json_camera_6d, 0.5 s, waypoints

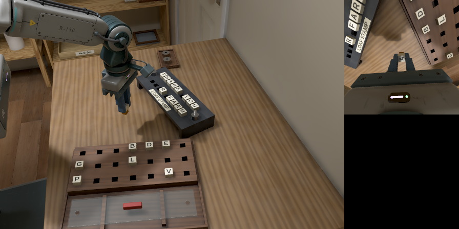R -135 -26 905, 1 74 68, -37 63 -68, 19. Camera 697, -2 -73 -68
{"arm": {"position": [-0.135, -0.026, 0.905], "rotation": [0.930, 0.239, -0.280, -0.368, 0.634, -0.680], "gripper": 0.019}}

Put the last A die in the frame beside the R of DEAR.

{"arm": {"position": [-0.058, -0.109, 0.994], "rotation": [0.612, 0.525, -0.591, -0.790, 0.429, -0.438], "gripper": 0.009}}
